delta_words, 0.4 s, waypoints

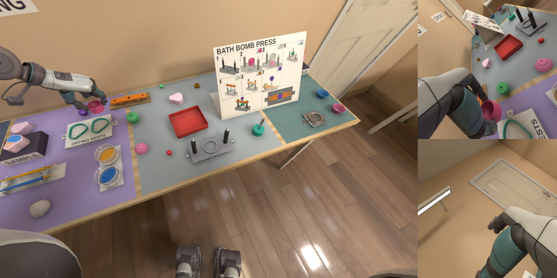R 465 -63 301, -73 -5 68, 68 -20 71, 119, tips 21 -14 152, 30 130 154, 6 130 155. L -454 455 439, -13 98 16, -86 -3 -51, 27, tips 21 -24 153, 22 -89 155, 9 -55 79. Base. Head 4 59. Camera 591, 0 85 52, 100 0 0

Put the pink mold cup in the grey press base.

R right 0 tipaway 0 L right 148 down 7 near 34 tipnear 1 cw 20 tipright 1 close 15t501485498i502514498m500500500 B500500500
